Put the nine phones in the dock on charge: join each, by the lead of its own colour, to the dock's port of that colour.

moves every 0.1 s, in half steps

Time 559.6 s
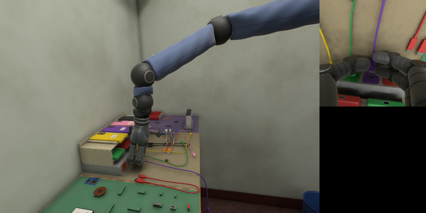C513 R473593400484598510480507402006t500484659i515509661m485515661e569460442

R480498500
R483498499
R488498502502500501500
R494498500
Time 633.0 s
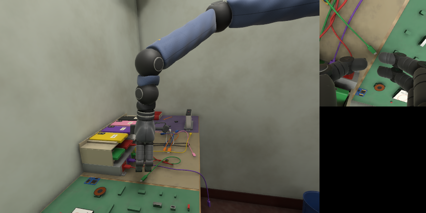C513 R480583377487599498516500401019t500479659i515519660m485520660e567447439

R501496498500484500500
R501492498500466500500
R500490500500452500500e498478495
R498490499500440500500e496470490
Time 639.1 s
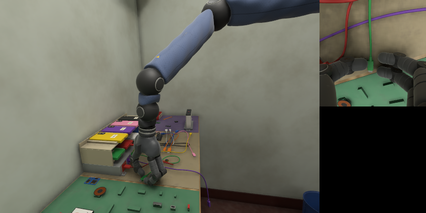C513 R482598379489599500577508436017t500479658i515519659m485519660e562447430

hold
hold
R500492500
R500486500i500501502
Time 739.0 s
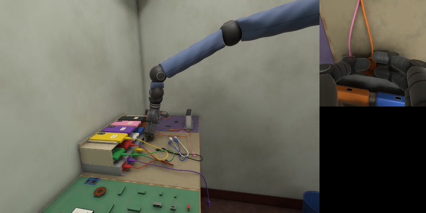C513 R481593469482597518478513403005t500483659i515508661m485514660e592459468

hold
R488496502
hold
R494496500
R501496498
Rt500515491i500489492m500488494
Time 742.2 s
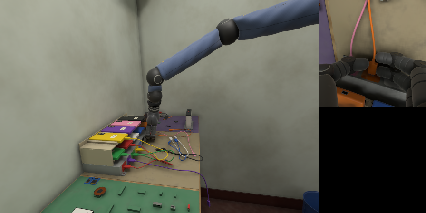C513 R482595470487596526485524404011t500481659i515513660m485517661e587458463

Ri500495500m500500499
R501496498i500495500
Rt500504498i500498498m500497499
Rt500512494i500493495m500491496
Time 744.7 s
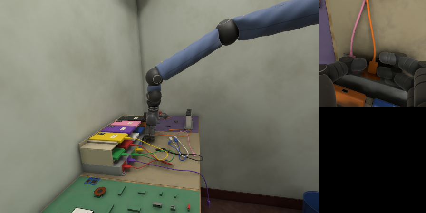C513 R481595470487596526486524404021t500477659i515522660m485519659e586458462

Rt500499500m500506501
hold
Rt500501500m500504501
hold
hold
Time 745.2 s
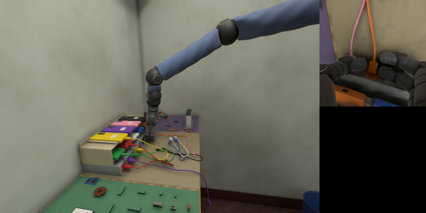C513 R481595470487596526486524404023t500477658i515522660m485523660e586458462

R503478497500500500500
R509460499496500500500t500499500m500503501
R514462514482500501500m500502501
R517478527468500504500m500499500e549504544
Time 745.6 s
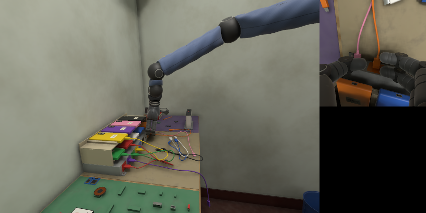C513 R483589472485597517486515402025t500476658i515522660m485525661e591455467

R513490536463500506500e548514541
R510500534464500504500m500497499
R506506533464500504500
R505508526468500504500
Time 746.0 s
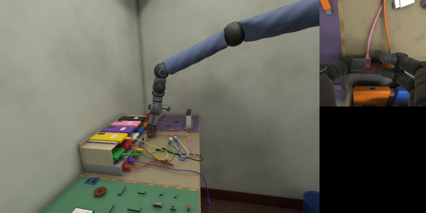C513 R485590479482598491485488402024t500476658i515522660m485523660e600459474

R504504517481500503500
hold
hold
hold
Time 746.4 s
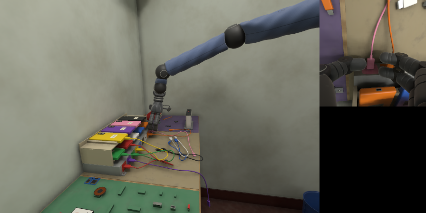C513 R485590480481597486486483403024t500476658i515522660m485523660e602461475

hold
hold
R501506498502500501500
R499514497504500500500
R499516497504500500500
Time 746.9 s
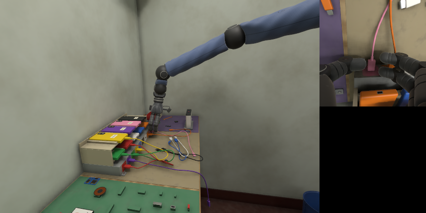C513 R485593481481597487486484402024t500476658i515522660m485523660e601463475

R499514497504500500500
R502508496
hold
hold
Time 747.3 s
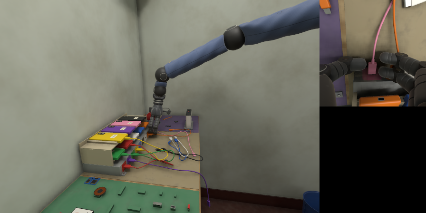C513 R485595481481598489486486402024t500476658i515522660m485522660e601464474

Rt500504500i500496500m500496500
Ri500495500m500495500
Rt500504500i500495500
Rt500503500i500495500m500495500
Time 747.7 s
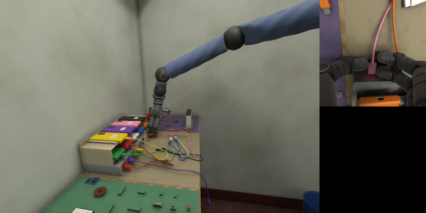C513 R485595480481598489486486402015t500480658i515517660m485518660e600464474

Rt500503500i500495500m500495500
Rt500503500i500495500m500495500
Rt500498500i500495500m500501500
Ri500495500
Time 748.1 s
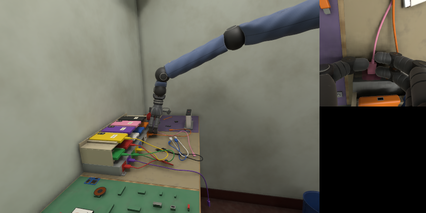C513 R485595480481598489486486402011t500481659i515512660m485517661e601464474

Ri500495500
Ri500495500
Ri500495500
Ri500494500
Rt500505499i500497498m500497499
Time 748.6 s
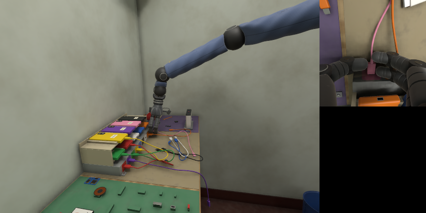C513 R485595480481598489486486402010t500479659i515507661m485517660e600464474

Rt500513494i500492494m500491496
Rt500519489i500486490m500485492
Rt500518489i500485490m500486492
Rt500514492i500488493m500489495
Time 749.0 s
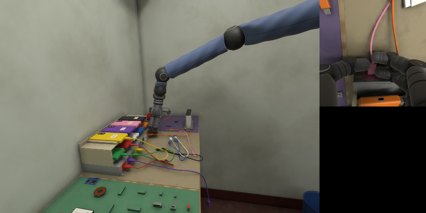C513 R485595481481597488486486402004t500484657i515506660m485515659e601464474

Rt500513493i500489494
hold
R496496498
R492496499
R487496499t500515491i500487492m500487494
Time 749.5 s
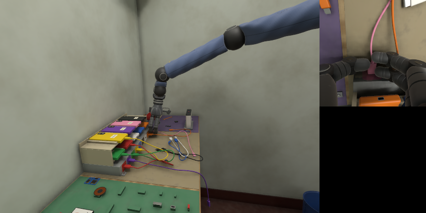C513 R485595481481598488486485402005t500483658i515507660m485515659e600464474

R482496501t500517490i500485491m500486493
Rt500519489i500484490m500485492
hold
Rm500485492
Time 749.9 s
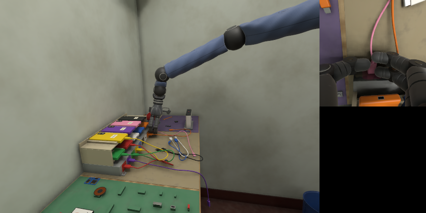C513 R484595481481597488486485402004t500484658i515507660m485514659e599464473

Ri500483490
hold
R492498499
R499496497t500518489
Rt500512493i500491494m500490495
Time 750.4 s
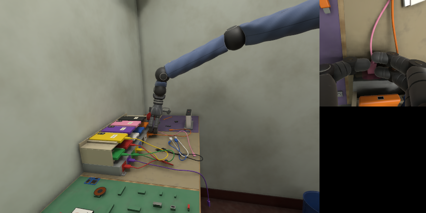C513 R485595480481597488485485402004t500484658i515507660m485514659e600464474

R499498497t500501498i500504498m500500499
Rt500494501i500514500m500507501
Rt500493501i500514500m500508501
Rt500493502i500513501m500508502
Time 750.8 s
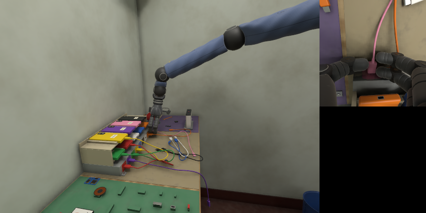C513 R484595480481597488486486402016t500480658i515518659m485519659e600464474

R502496496t500497501i500505501m500503501
Rt500499500
Ri500499500
hold
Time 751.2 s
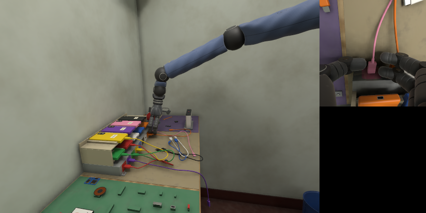C513 R484595480481598489486486402024t500476659i515523660m485522660e600464474

Rt500501500i500499500
Rm500499500
hold
R503494497
R512478496t500503499i500497499m500497499
R522458494t500502500i500498500m500498500
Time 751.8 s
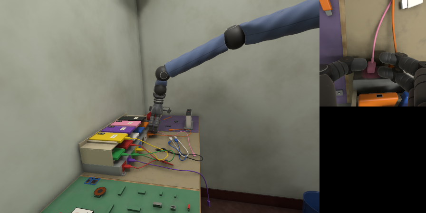C513 R486592480481598489486486402020t500479658i515521660m485520660e602463475

R526430494t500504498i500496499m500496499
R527410492t500499500i500500501m500500501e528448522
R528398484501502498500t500499500
R528398475t500499501i500501500m500501500
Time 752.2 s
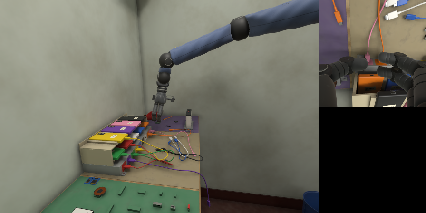C513 R492573478481598490485487402018t500479658i515520660m485519660e610451481

R521412448503508497500
R514436419506512496500
R504462398509516495500e476476484
R497486388507518494500e454490470
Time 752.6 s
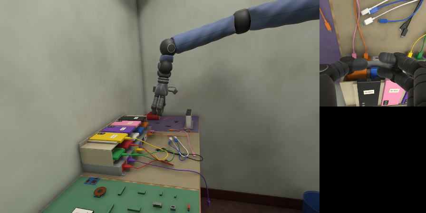C513 R494561460482598496475492404018t500479658i515520660m485519660e612442482

R494496383507518494500e445502464
R494502385507518494500e438504457
R496520394507516494500
R496540410507514494500
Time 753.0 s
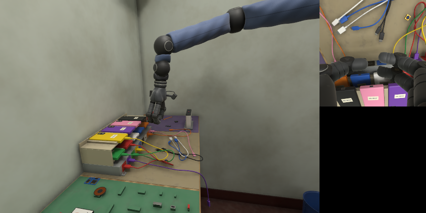C513 R492565437486599504462498408018t500479658i515520660m485519660e600443474

R497562440504510495500
R499576467
R502572486
R502558496e490538492
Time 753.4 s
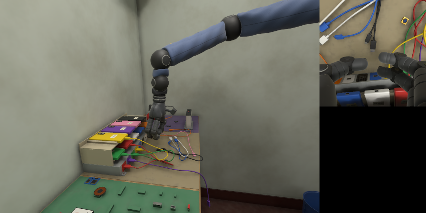C513 R492581430488599505459500409018t500479658i515520660m485519660e593453468

R503530499502500501500e491518496
R502506496
hold
hold
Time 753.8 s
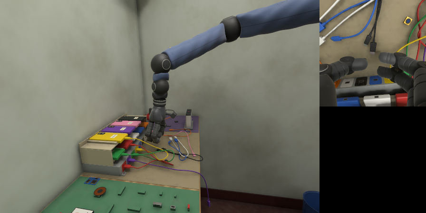C513 R492583430488599506459501409018t500479658i515520660m485519660e592454467

R503518499484494498500
R501538498470488494500
R501548503468486493500
R500542500472486495500
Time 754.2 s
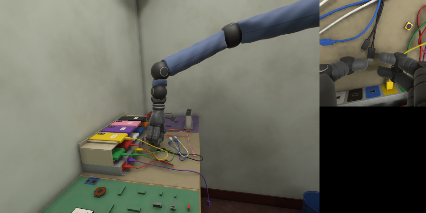C513 R492592430493599486466484407018t500479658i515520660m485519660e594461469

R502536496484492498500
R504526495
R514512493503502499500
R524502490505504498500e504498502
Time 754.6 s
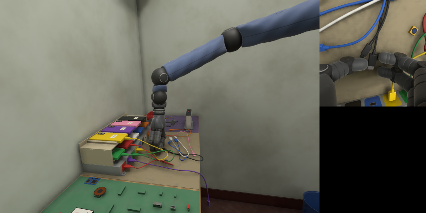C513 R494597429494598482467481407018t500479658i515520660m485519660e595467469

R524498488507506499500
R519498491509506499500
R509498493511506500500
R502496496513506501500
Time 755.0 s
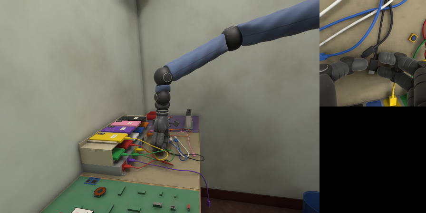C513 R497597428494599489463488408018t500479658i515520660m485519660e595465470

R499496497515506500500
R497496497515506500500
R498496495513506499500
R500496496513506499500
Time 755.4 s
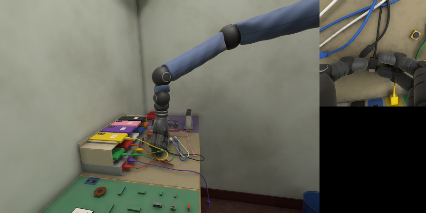C513 R496597428494600500458498409018t500479658i515520660m485519660e592464467

R499496497514506502500
R497498497514506502500
R498502495511504500500
R499506497507502499500
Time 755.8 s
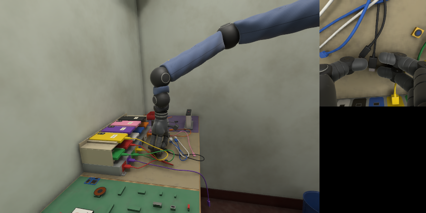C513 R495598428494599509455505411018t500479658i515520660m485519660e588463463

R501506498
R502504496502500501500
Rt500499501i500500501
hold
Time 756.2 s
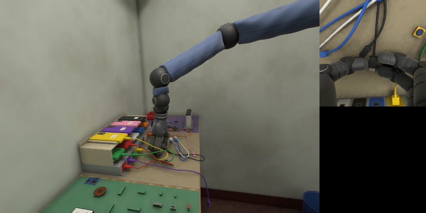C513 R495598428494599510455506411017t500480658i515519659m485519660e587463462

R501502498496500498500
R496498500481500499500
R492494503467500497500
R494494504475500498500
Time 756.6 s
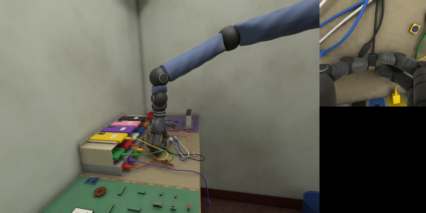C513 R494598429495600495455494411018t500479659i515519660m485519660e590465465

R500496500489500500500t500497500i500503500m500503500
R505496493495500502500
R510496496t500496500i500504500m500504500
R516496498496500500500t500497500e510498508
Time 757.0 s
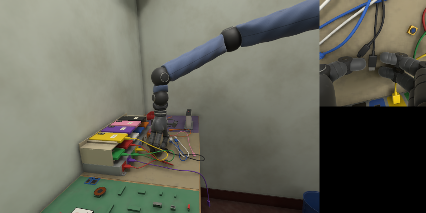C513 R495598428495599491455490411025t500475659i515523660m485523660e593466468

R516496498494500500500e510498508
R512496496e506508507
R511498494502500501500t500503500i500497500m500497500e503510503
R505494493513502501500t500504499i500498499m500498499e489498491
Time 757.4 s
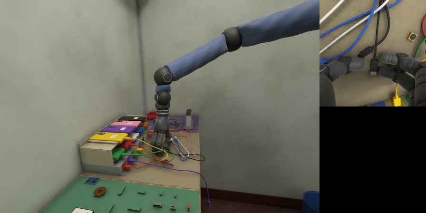C513 R498597428494599491455490411024t500476658i515523660m485523660e595466470

R499490493522504500500t500506498i500496498m500497499e471486475
R496494490528502501500t500507497i500495497m500496498
R495500491527502503500t500507497i500494498m500495498
R500508496517502501500t500497502i500501501m500501501
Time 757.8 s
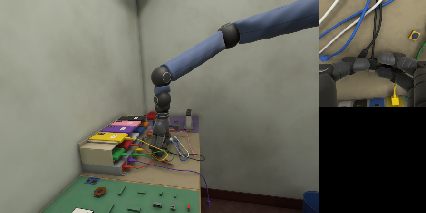C513 R497597427494599509453505412012t500483655i515517658m485518658e589463464

R501508498t500499502i500499501m500499501
Rt500495503i500502502m500501502
Rt500495504
Rt500494505
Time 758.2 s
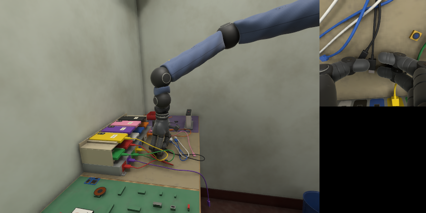C513 R497598427494599510453506412014t500482655i515519660m485519660e587463463

Rt500493506
hold
Rt500492507
hold
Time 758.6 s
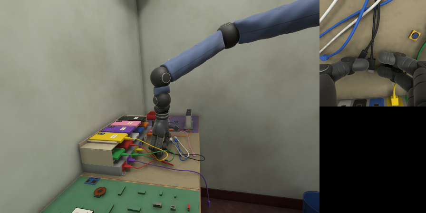C513 R497597427494599510453506412016t500481656i515519660m485519660e587463463

Rt500492507
Rt500493507
hold
hold
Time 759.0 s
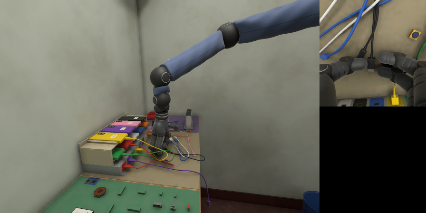C513 R496597427494599511453507412019t500478659i515519660m485519660e587463462

R504510500
hold
hold
hold
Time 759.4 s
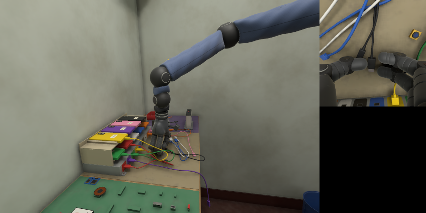C513 R497597427494599511453507412019t500478659i515519660m485519660e587463462

hold
Rt500496504
R504508500
R504500500
R505490498
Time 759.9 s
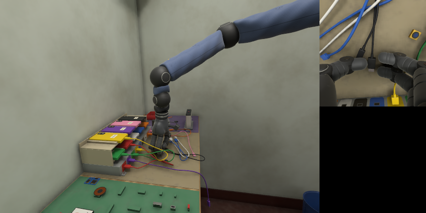C513 R497596427494599511453507412019t500478661i515519660m485519660e587462462

R506490496504498500500
R509494495508496497500t500498501
R505502493506496496500
R502506496t500501499
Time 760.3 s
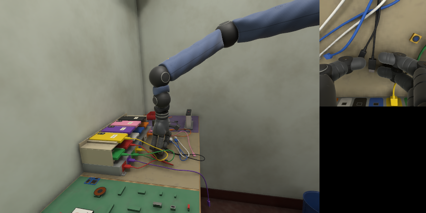C513 R498596427496599515455512411021t500476662i515519660m485519660e585461461

R503510497t500502498
R503512499
hold
Rt500500501
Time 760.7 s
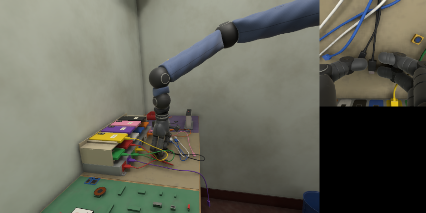C513 R498597427496599515456512411018t500479658i515519660m485519660e585462460

hold
hold
R500504494t500499502
R500502494t500502502i500496500m500496500
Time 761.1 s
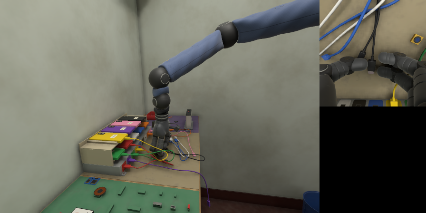C513 R498597427496599515456512411017t500479658i515519660m485519660e585462460

R500502494t500503501i500495500m500495500
Rt500504501m500495500
Rt500503501i500495500m500495500
Rt500499500i500495500m500499500
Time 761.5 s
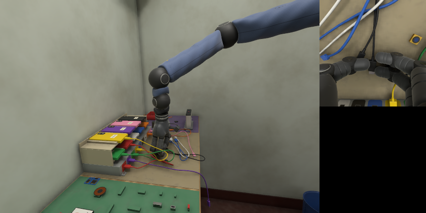C513 R497598426496599515455512411008t500483658i515513660m485515660e584462460

Rt500498500i500495500
Ri500495500
Ri500495500
Ri500495500m500501500
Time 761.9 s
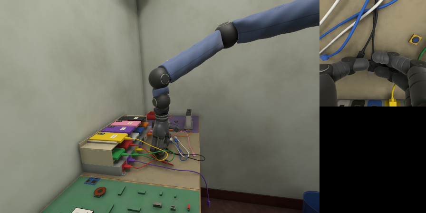C513 R497598426496599515455512411007t500482658i515508660m485514660e584463460

Rt500501501i500499500m500499500
Rt500505499i500497498m500496499
Rt500508497i500495496m500493497
R501498498t500509496i500493496m500492497
